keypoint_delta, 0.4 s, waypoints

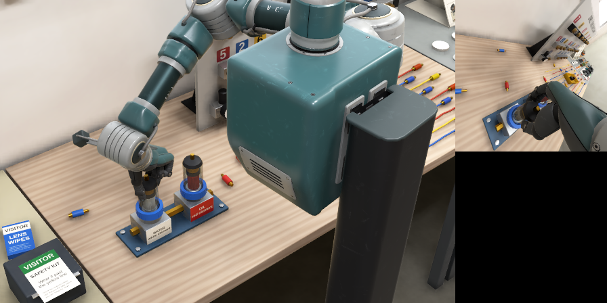R -162 999 1111, 1 100 0, 35 0 94, 36, tips 14 20 124, 24 71 125, 6 71 125, -11 43 56, -22 42 51. Base. Camera 1136, 0 63 78, 100 -1 0

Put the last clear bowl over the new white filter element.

R507506498485499498489499510t500496500i500503500m500503500r500500500l501500500 B500500500
